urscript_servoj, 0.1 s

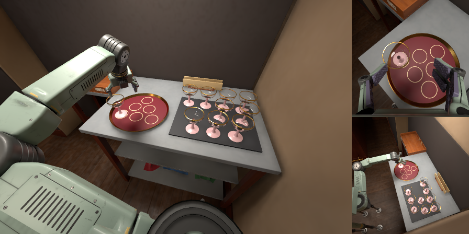R joints -96 107 77 96 96 83 -55, 655 448 168, 31 39 -87, 79 -62 0, 102. Torso joints 574. Camera 234 27 508, 68 24 -69, 33 -94 0
servoj([-1.6703, 1.8666, 1.3464, 1.6795, 1.6768, 1.4526, -0.9620])
rq_move(39)
set_torso([0.574])

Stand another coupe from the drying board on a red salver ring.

servoj([-1.6502, 1.8870, 1.3173, 1.7875, 1.6635, 1.5105, -1.1104])
